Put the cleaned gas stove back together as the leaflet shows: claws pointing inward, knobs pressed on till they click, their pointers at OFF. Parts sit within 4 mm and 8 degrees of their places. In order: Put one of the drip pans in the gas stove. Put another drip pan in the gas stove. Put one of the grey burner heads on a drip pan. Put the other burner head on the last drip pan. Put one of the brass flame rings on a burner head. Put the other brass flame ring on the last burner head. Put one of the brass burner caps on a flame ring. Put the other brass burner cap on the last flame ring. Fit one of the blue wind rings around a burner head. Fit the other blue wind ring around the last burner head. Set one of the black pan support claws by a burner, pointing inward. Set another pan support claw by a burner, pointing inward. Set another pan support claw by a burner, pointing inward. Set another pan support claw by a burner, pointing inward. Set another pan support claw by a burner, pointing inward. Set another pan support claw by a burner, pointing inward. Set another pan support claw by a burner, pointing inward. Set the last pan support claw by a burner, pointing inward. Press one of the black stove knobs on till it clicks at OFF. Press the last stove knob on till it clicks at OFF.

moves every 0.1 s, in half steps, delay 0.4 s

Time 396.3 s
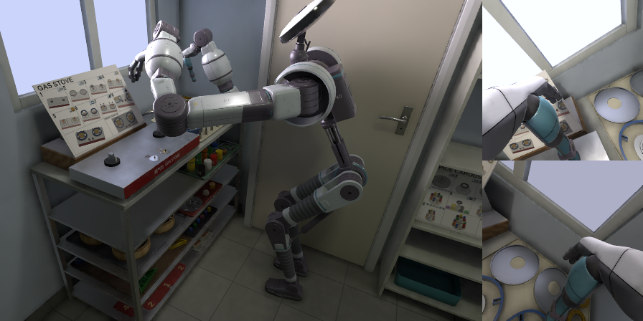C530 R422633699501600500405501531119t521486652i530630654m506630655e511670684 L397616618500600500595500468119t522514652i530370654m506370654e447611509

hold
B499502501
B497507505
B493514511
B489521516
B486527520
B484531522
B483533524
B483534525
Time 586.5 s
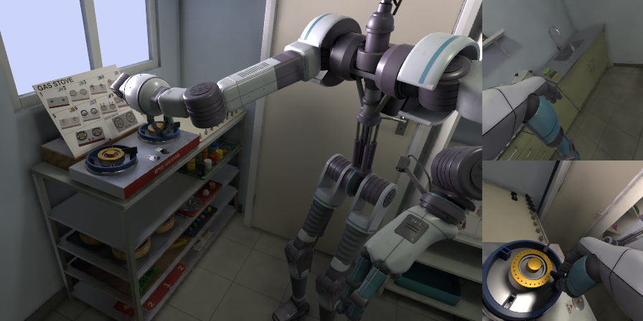C530 R420659575507600503592492538001t522547653i531567655m506569654e478591489 L569616345500600500580500559119t522514652i530370654m506370654e705552363

Ri500501500m500501500
Rt500499500m500501500
Rt500497500i500503500m500503500
Rt500493500i500508500m500507500
Ri500507499m500505500
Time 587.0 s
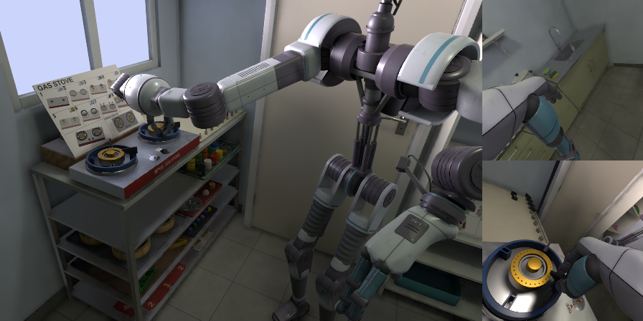C530 R420659575507600503592493538005t522545653i531569655m506570654e478592489 L569616345500600500580500559119t522514652i530370654m506370654e705552363

Rt500498500i499504499
Ri499501500
R500494500
R500484500
R500472500
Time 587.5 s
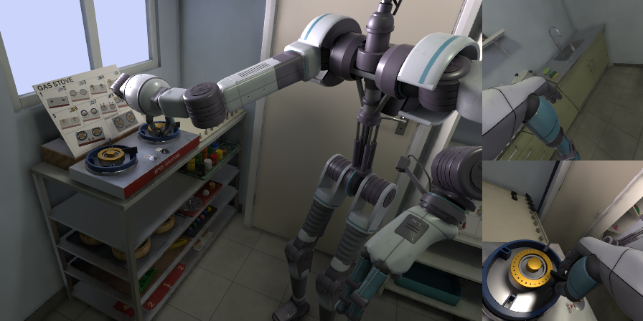C530 R420659575507600503592493538017t522538653i531576654m506576654e478592489 L569616345500600500580500559119t522514652i530370654m506370654e705552363

R501462502t499499500m499501500e497478495
R509456513502502499500i500501500e495478496
R518454529503502501500m500501500e496482497
R535468556505504502500t500499500m500501500e496500505
R548480581508506502500e496512514
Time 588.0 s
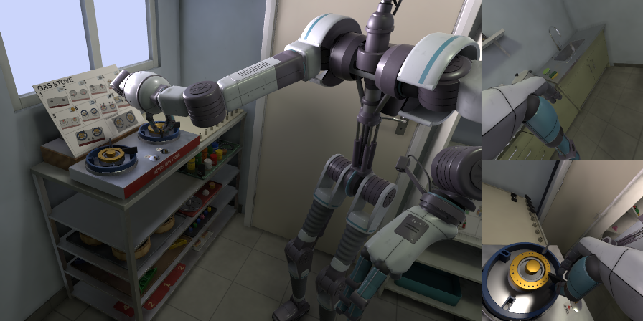C530 R420655575507600503592493538017t522539653i530577655m506576654e478590488 L569616345500600500580500559119t522514652i530370654m506370654e705552363

R558500596510508502500e496528522
R559508598511508503500e495532528
R558514596511508503500e496534531
R558516596511508503500e495534537
R558516596511506503500e494534540
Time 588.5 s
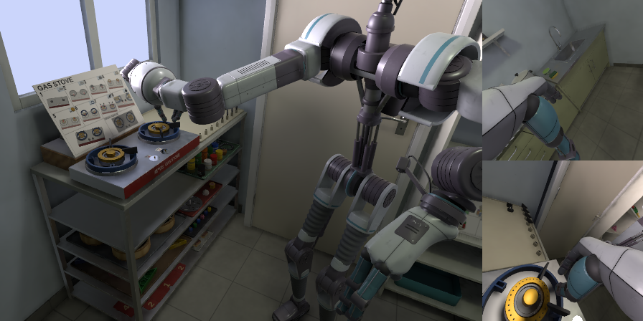C530 R429646588505600507594493534019t521538653i530578655m506578654e477588489 L569617345500600500580500559119t522514652i530370654m506370654e705552363

R560516595513506502500e496538543
R560514595513508502500e495536546
R558514596511508503500
R558516596510508502500
R558516596510506502500
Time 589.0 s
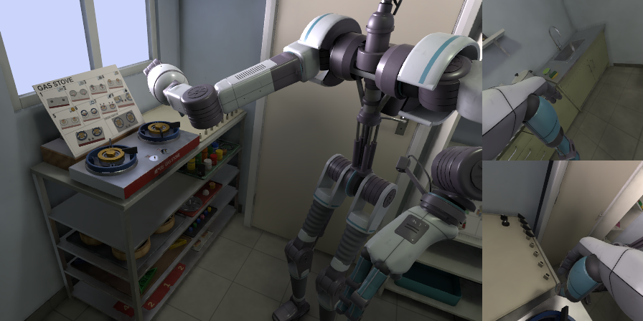C530 R444650615503599515596493527019t521538653i530578655m506578654e475596498 L569616345500600500580500559119t522514652i530370654m506370654e705552363

R558516596513506502500e497532558
R558516596513508502500e496528561
R557514594513508502500e498528564
R560516595510508502500
R557518594510506502500
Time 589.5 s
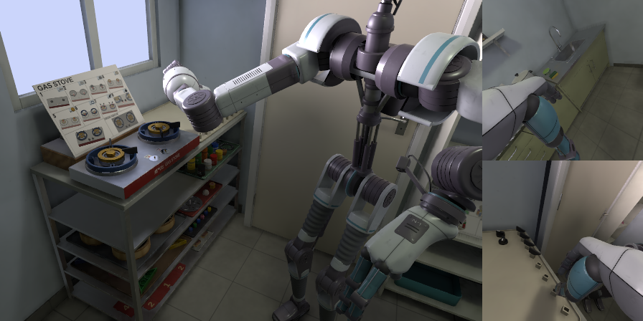C530 R460654641502597524598493520019t521538653i530578655m506578654e473606513 L569616345500600500580500559119t522514652i530370654m506370654e705552363

R557524594512506501500
R548530581510506502500
R539536565508506502500e510524552
R524534541e508516532
R513528520e509514516
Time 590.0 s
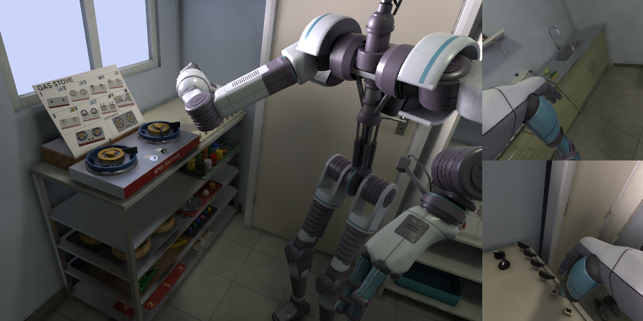C530 R475659666503594533599493512019t521538653i530578655m506578654e473614531 L569616345500600500580500559119t522514652i530370654m506370654e705552363

R503518505503500501500e506508503
R501510502
hold
R500502500
hold
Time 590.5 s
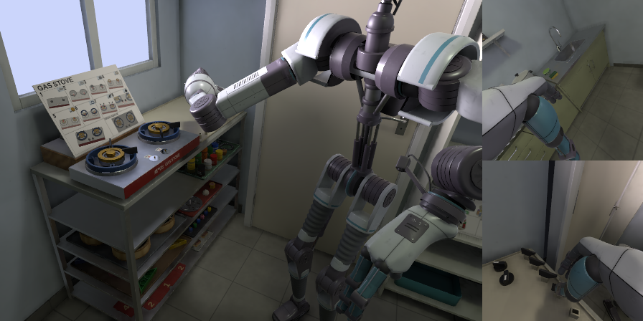C530 R483667679503593537599493508019t521538653i530578655m506578654e476620543 L569616345500600500580500559119t522514652i530370654m506370654e705552363

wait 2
R499514498
R498530496499500498500
R497536499
R498532501t500502500i500498500m500498500
R500526500t500505500i500494500m500495500
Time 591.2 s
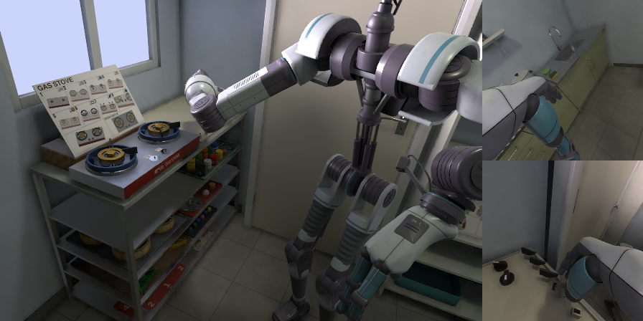C530 R483668680503592538599494508019t521538653i530578655m506578654e476621543 L569616345500600500580500559119t522514652i530370654m506370654e705552363

R502520499t500505500m500495500
R500510500t500505500i500494500m500495500
R500504500t500505500i500494500m500495500
Rt500504500i500494500m500495500
Ri500494500m500495500
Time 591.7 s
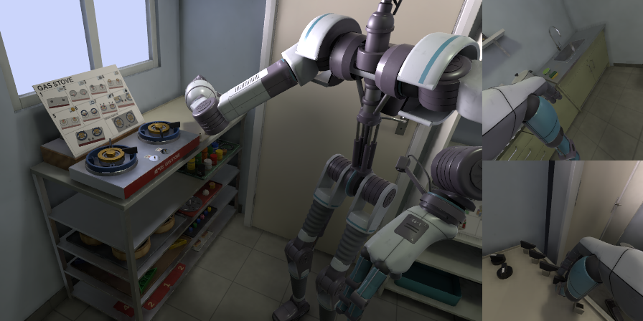C530 R482675679504593538599493508015t521540653i530576655m506576655e478624544 L569616345500600500580500559119t522514652i530370654m506370654e705552363

Rt500504498i500496498m500499499
Rt501513496i499492496m500497498
Rt502521493i499488495m501495497
Rt503522492i499486494m501494497
Rm501493496
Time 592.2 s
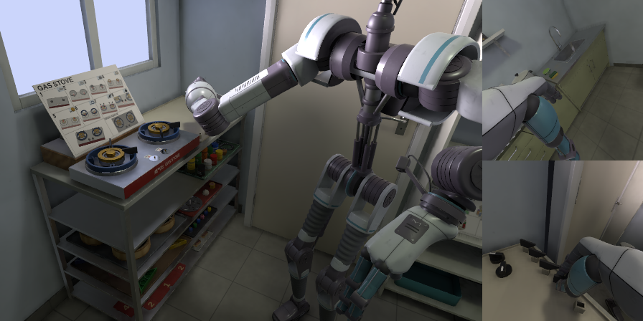C530 R482677679504593538599493508004t521544654i530568656m506569655e479624544 L569616345500600500580500559119t522514652i530370654m506370654e705552363

Ri500485494m500493497
R500498500
R500490500
R500478500
R500466500
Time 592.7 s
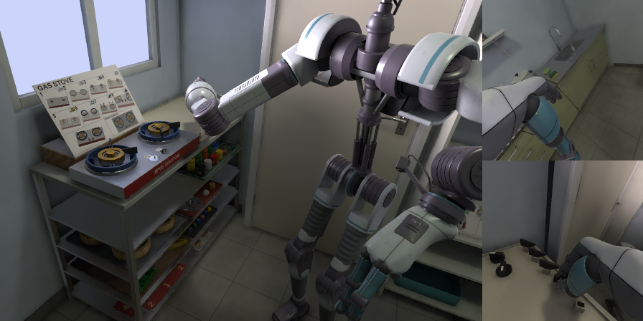C530 R482677679504593538599493508001t521547653i529568655m506569654e479624544 L569616345500600500580500559119t522514652i530370654m506370654e705552363

R499456498
R487450489e485476485
R472450474500498500500e483474473
R449456452500494500500e488476457
R435464437500492500500e491480446
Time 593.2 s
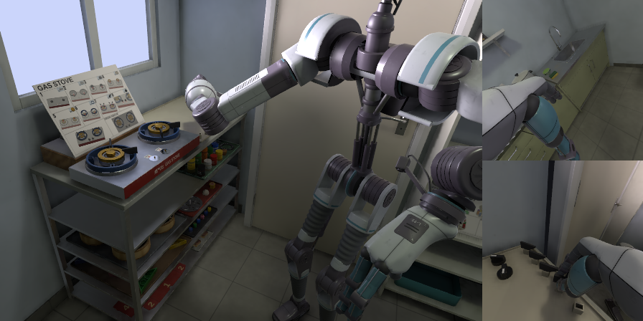C530 R482673679503593538599493508001t522547653i531567655m506569654e478623543 L569616345500600500580500559119t522514652i530370654m506370654e705552363

R424470430500492500500e494478442
R424478430502492499500e498480445
R421480429500492500500e498480446
R421480429500492500500e498478449
R424480430500492500500e498478454
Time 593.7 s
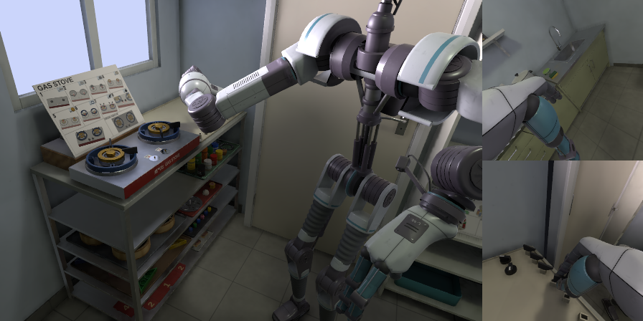C530 R473661670502593538599493512001t522547653i531567655m506569655e474617535 L569616345500600500580500559119t522514652i530370654m506370654e705552363

R423480428498492501500e499476455
R423480428500492500500e499476460
R423480428500492500500e498476462
R421480429500492500500e497476465
R424480430498492501500e497476470
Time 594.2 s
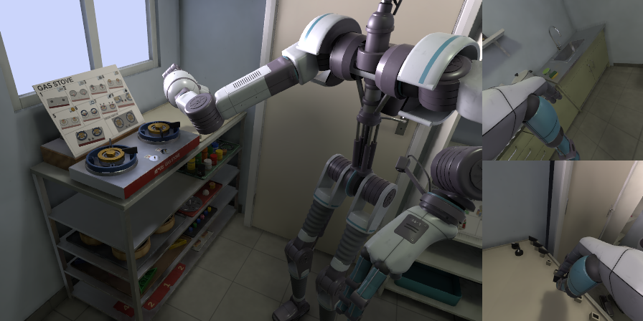C530 R452655651499592538598493519001t522547653i531567655m506569655e474612520 L569616345500600500580500559119t522514652i530370654m506370654e705552363

R421480429498490501500e497474472
R423480428498490501500e496472475
R424482430500492500500e496474480
R427486432500492500500e494476485
R434498440e495482491
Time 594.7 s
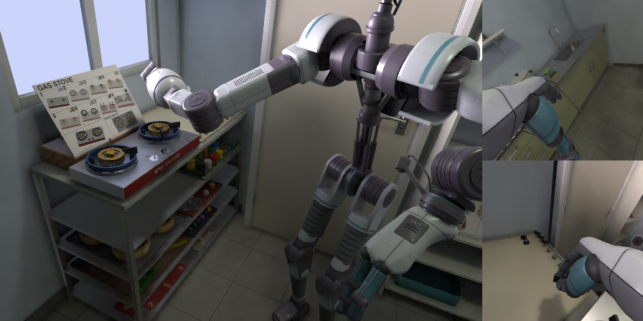C530 R431650632497592538596493526001t522547653i531567655m506569655e474606511 L569616345500600500580500559119t522514652i530370654m506370654e705552363

R447508451498494501500e496488497
R466516471e500498500
R483516486e501502502
R495514496e501504502
R499506498
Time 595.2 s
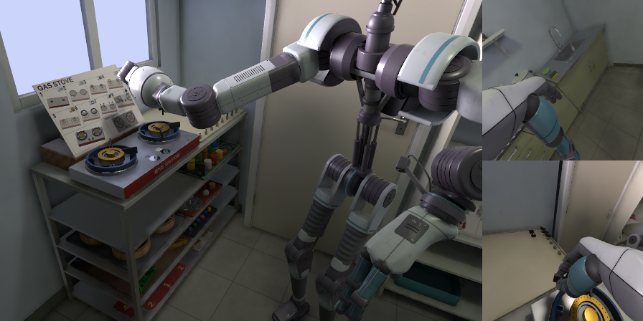C530 R412646614494592538594492533001t522547653i531567655m506569655e473599506 L569616345500600500580500559119t522514652i530370654m506370654e705552363

R499502498m501492496
hold
hold
hold
hold
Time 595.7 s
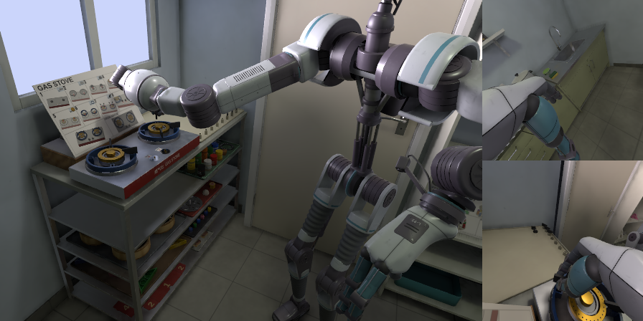C530 R407650609493593537594493535001t522547653i531567655m506569655e473599506 L569616345500600500580500559119t522514652i530370654m506370654e705552363

R501510502495500498500
R501520502492500498500
R501522502494500497500
R501518502
R500514500
R500510500
